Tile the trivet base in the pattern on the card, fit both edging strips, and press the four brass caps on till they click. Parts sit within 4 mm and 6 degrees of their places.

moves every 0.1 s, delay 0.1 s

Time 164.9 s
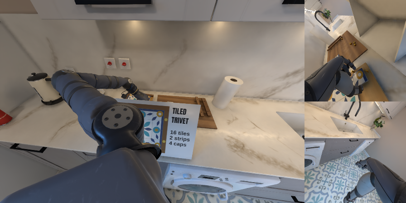C543 R633580173500600500591500542096t515488623i521606624m504606625r487607622l472604602e573588122 L484638385500600500402500520034t515487624i515419625m506456573r490460564l479461557e418553338 E566543

L529494509503523498500m500500501l501500501
L532499511503526498500
L532500511503526499500
L532500510503525498500
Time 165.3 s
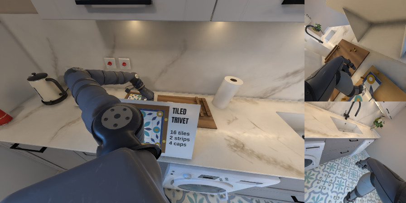C543 R633580174500600500591500542096t515488623i521606624m504606625r487607622l472604602e573588123 L493634388502600503410500543034t515487624i515419625m506457574r490460566l479461559e427555347 E566543

L530500509503525498500
L530499509503526497500
L531499510502526497500
L531501511502525497500
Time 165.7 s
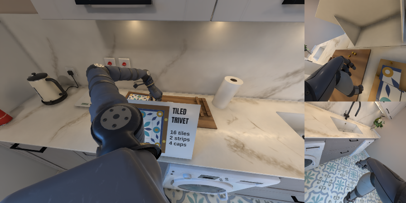C543 R633580174500600500591500542096t515488623i521606624m504606625r487607622l472604602e573588123 L508634393508600506436500577034t515487624i515419625m506457574r490460566l479461559e442556359 E566543

L531501510502525497500
L530500510502526497500
L531502511501526497500
L533508512501525497500
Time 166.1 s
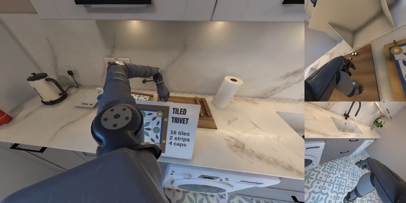C543 R633580173500600500591500542096t515488623i521606624m504606625r487607622l472604602e573588122 L521634398515599504470500595034t515487624i515419625m506457574r490460566l479461559e462557367 E566543

L533511512501523497500
L529512510501519497500
L519509507500513498500
L508504503
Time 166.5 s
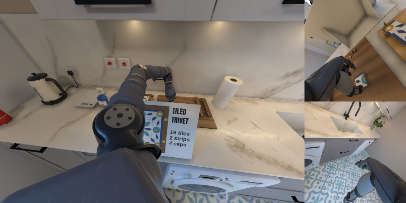C543 R633580173500600500591500542096t515488623i521606624m504606625r487607622l472604602e572588122 L534638402520598499503500600034t515487624i515419625m506457574r490460566l479461559e487562369 E566543

L501501500501501500500
L498500500501500500500
hold
hold
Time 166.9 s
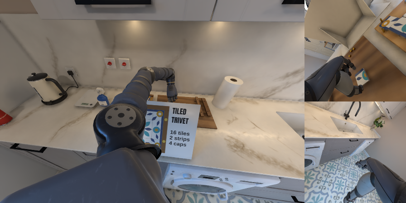C543 R633580174500600500591500542096t515488623i521606624m504606625r487607622l472604602e573588123 L537639403521598498508500600034t515487624i515419625m506457574r490460566l479461559e493564369 E566543

L501505500
L500510500
L500512500
L499511500
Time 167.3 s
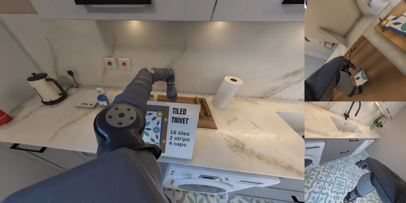C543 R633580173500600500591500542096t515488623i521606624m504606625r487607622l472604602e573588123 L537641403521598498508500600034t515487624i515419625m506457574r490460566l479461559e494565368 E566543

L500507500
hold
Lt500501500
hold
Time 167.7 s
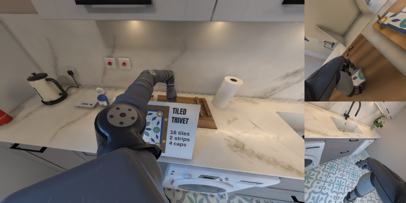C543 R633580174500600500591500542096t515488623i521606624m504606625r487607622l472604602e573588123 L537644403521598498508500600034t515487624i515419625m506457574r490460566l479461559e495567368 E566543

Lt500496500i500504500
Lt500495500i500505500
hold
Lt500496500i500505500
Lt500496500i500505500
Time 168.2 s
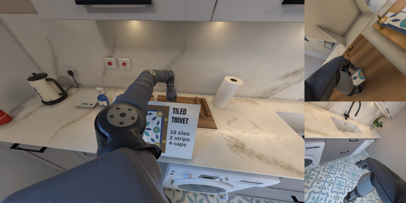C543 R633580174500600500591500542096t515488623i521606624m504606625r487607622l472604602e573588123 L537644403521598498508500600029t515484624i515423625m506457574r490460566l479461559e495567368 E566543

Li500501500
Lt500497500i500503500
Lt501492499i501508499m500500498r500500498l500500498
Lt501486498i502514498m500500497r500500497
Lt501486498i502514498m500500497l501500497
L500499500t501485498i502515498m500500497r500500497
L500488501i501515497m500500497r500500497l501499497
L497477500m500500497
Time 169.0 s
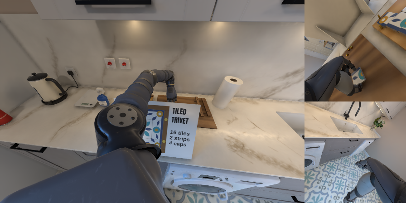C543 R633580174500600500591500542096t515488623i521606624m504606625r487607622l472604602e573588123 L537643403521598498508500600027t515483624i515425625m506457571r490460563l479461556e495567368 E566543

L483475495m500500497r500500497l500500498
L468480490500501500500m500500497l500500498
L457488487500502500500t501484497m500500497r500499497l500500498
L452496485500503500500
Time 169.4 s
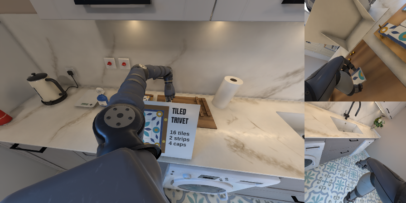C543 R633580173500600500591500542096t515488623i521606624m504606625r487607622l472604602e572588123 L530635401520598499509500600027t515483625i515425625m506457567r490460559l479460554e481560369 E566543

L450500485499503500500m500499497r500499498l500499499
L451500485499503500500
L451500485499503500500
L451500484499503500500m500499499r500499499l500499499
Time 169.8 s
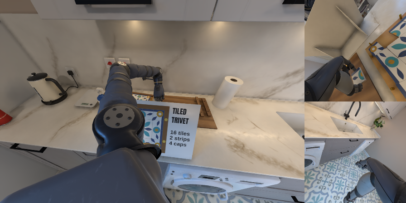C543 R633580173500600500591500542096t515488623i521606624m504606625r487607622l472604602e573588122 L510634395521598498513500599027t515483624i514425625m506456563r490459557l479459552e460557366 E566543

L450500484
L450500485500502500500
L451501485500503500500r499498499e465495481
L453502485e468497481
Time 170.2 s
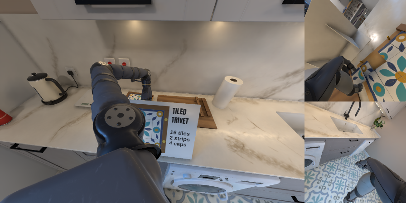C543 R633580173500600500591500542096t515488623i521606624m504606625r487607622l472604602e573588123 L488634388521598497516500599027t515483624i514425625m506455563r490458556l478458551e442554359 E566543

L459503487499502501500e475497483
L468504491
L483504495500501500500
hold
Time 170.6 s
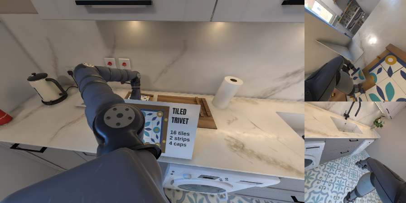C543 R633580174500600500591500542096t515488623i521606624m504606625r487607622l472604602e573588123 L471635382520598496519500598027t515483624i514425625m506455563r490457556l478458551e431553351 E566543

L500500500
hold
L500501500
L500507500
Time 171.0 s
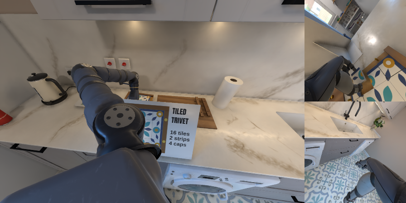C543 R633580173500600500591500542096t515488623i521606624m504606625r487607622l472604602e573588123 L470636382521598496520500598027t515483624i514425625m506455563r490457556l478458551e430553350 E566543

L500512500500501500500
L500513500
L500511500
L498506500
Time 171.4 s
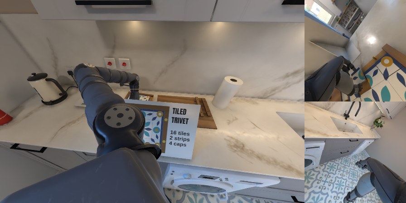C543 R633580173500600500591500542096t515488623i521606624m504606625r487607622l472604602e573588123 L470640382520598496520500598027t515483624i514425625m506455563r490457556l478458551e432553352 E566543

L497502501
hold
L499500500
Lt500485497
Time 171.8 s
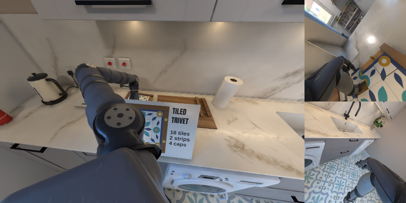C543 R633580173500600500591500542096t515488623i521606624m504606625r487607622l472604602e573588123 L469642382521598496520500598027t515483624i514425625m506455563r490457556l478458551e433553352 E566543

hold
Lt500488498i502511498
L500499499501500500500t500496500i500504500
L501498499503500500500t501501500i500499500
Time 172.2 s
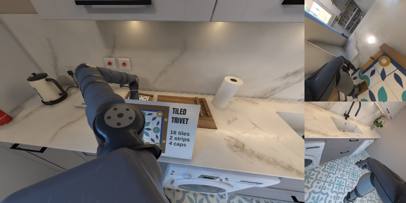C543 R633580173500600500591500542096t515488623i521606624m504606625r487607622l472604602e573588123 L469642382521598496520500598028t515483624i515425625m506455563r490457556l478458551e433553352 E566543

L501497499506500499500t501502500i500498500
L500496498509500498500t500503500i500497500
L500495497511500497500t500504500i500496500
L500495498511500497500m500501505r500502504l500501504
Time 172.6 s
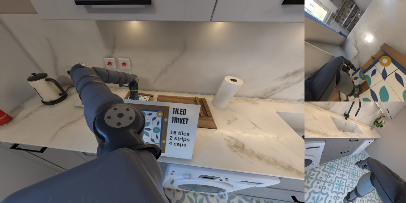C543 R633580173500600500591500542096t515488623i521606624m504606625r487607622l472604602e573588122 L469641382521598502520493598030t515485624i515423625m506455563r490457556l478458551e429552349 E566543

L502497506m500502507r500501503l500501503
L503500515502500500500m500502507r500502507l501502506
L504501517m500500506r500501504l500501503
L503501513i501499500m500500505r500500504l500500503
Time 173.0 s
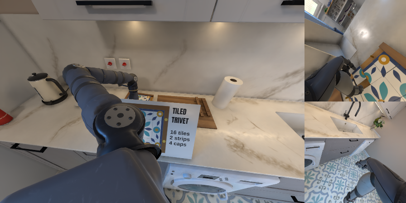C543 R633580174500600501591500542096t515488623i521606624m504606625r487607622l472604602e573588123 L470639384524596514520481596035t515488624i514419625m506457568r490458559l478459554e426552347 E566543

L502500507r500500502l500500502
Lt500499500r500500502
Lr500500502
Li500501500r500500502l501500501
